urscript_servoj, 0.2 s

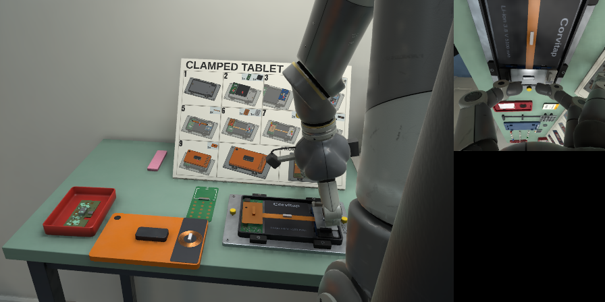R joints 13 8 -7 131 -33 48 8, 399 -198 41, -6 -24 -97, 90 -43 5, 22, tips 0 -24 158, 30 124 157, 0 21 160, -30 123 159. Torso joints 666. Base. Camera -76 219 476, 82 -33 -46, -37 -93 2
servoj([0.2322, 0.1392, -0.1303, 2.2861, -0.5690, 0.8409, 0.1379])
rq_move(218)
set_thumb([0.000, -0.024, 0.158])
set_index([0.030, 0.124, 0.157])
set_middle([0.000, 0.021, 0.160])
set_ring([-0.030, 0.123, 0.159])
set_torso([0.666])
set_base([0.000, 0.000, 0.0000])

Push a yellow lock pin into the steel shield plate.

servoj([0.2556, 0.1244, -0.1345, 2.2764, -0.5360, 0.8595, 0.0711])
rq_move(223)
set_thumb([0.000, -0.022, 0.157])
set_index([0.030, 0.124, 0.158])
set_middle([0.000, 0.018, 0.159])
set_ring([-0.030, 0.124, 0.157])
set_base([0.000, 0.000, -0.0004])
